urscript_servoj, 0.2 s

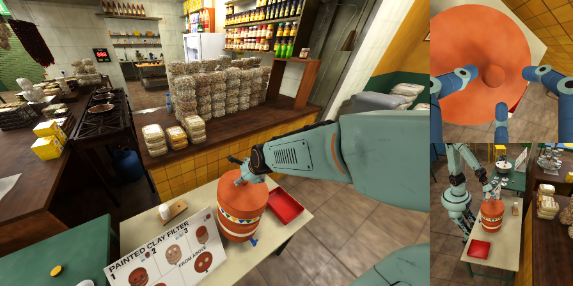R joints 14 -10 136 -2 18 64, 387 -106 422, 48 -15 -87, 16 -95 26, 61, tips 0 -41 147, 32 19 147, -32 19 147. Torso joints 300. Base. Camera 51 176 889, 76 -31 -58, -38 -92 0
servoj([0.2487, -0.1744, 2.3803, -0.0268, 0.3105, 1.1244])
rq_move(145)
set_thumb([0.000, -0.041, 0.147])
set_index([0.032, 0.019, 0.147])
set_middle([-0.032, 0.019, 0.147])
set_torso([0.300])
set_base([0.000, 0.000, 0.0000])

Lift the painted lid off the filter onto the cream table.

servoj([0.2509, -0.1736, 2.3788, -0.0194, 0.3146, 1.1185])
rq_move(148)
set_thumb([0.000, -0.038, 0.147])
set_index([0.033, 0.019, 0.146])
set_middle([-0.033, 0.019, 0.146])
set_base([0.000, 0.000, 0.0001])
